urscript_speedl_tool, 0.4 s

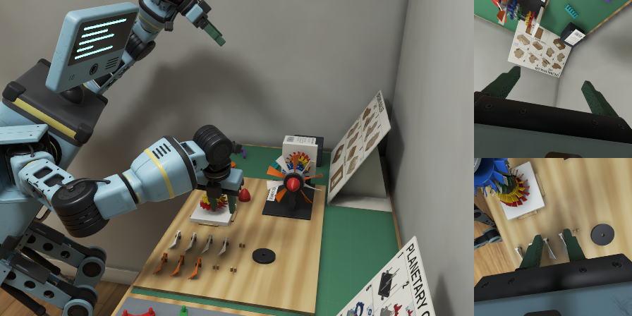R -26 588 1063, 11 94 33, 95 1 -32, 38. L -51 237 1483, 70 71 8, -11 0 99, 110. Base. Camera 1503, 1 39 92, 100 -2 0

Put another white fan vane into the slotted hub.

speedl(in_tool([-0.073, 0.026, 0.092, 0.08, -0.01, -0.25]), a=5) # right
rq_move(167) # right
speedl(in_tool([0.000, 0.000, 0.000, 0.00, 0.00, 0.00]), a=5) # left
rq_move(0) # left
set_base([0.000, 0.000, 0.000])
